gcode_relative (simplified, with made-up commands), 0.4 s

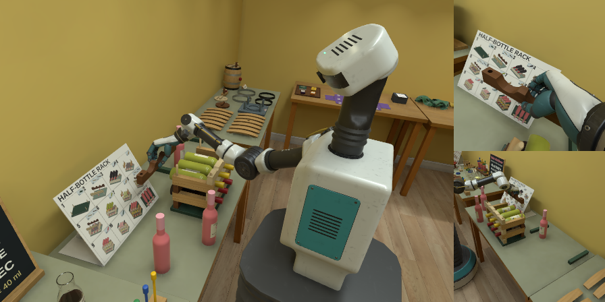R 686 -242 243, 8 40 -91, 91 34 23, 19, tips 16 31 124, 21 66 125, 4 63 125, -12 60 121, -27 63 109. Base. Camera -19 571 902, 38 -79 -48, -88 -46 7

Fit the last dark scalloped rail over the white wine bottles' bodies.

G91 G1 X-0.3 Y5.2 Z2.2 A-0.3 B0.0 C0.4 S4.0
M100 (base) 6.3 -25.6 -0.1
